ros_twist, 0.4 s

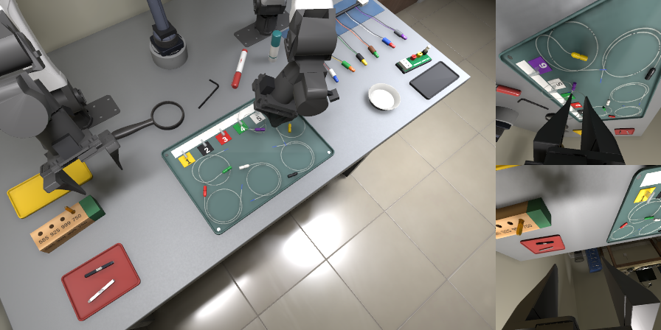R 310 -308 138, 63 7 -77, -7 100 3, 75. L 366 85 61, -20 -37 -91, 84 -55 4, 22. Camera 638 -242 700, -30 29 -91, 59 80 6

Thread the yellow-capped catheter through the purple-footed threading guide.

right_twist: {linear: {x: 0.000, y: 0.000, z: 0.000}, angular: {x: 0.00, y: 0.00, z: 0.00}}
right_gripper: {position: 0.075}
left_twist: {linear: {x: 0.000, y: -0.006, z: -0.006}, angular: {x: 0.00, y: -0.01, z: -0.07}}
left_gripper: {position: 0.022}
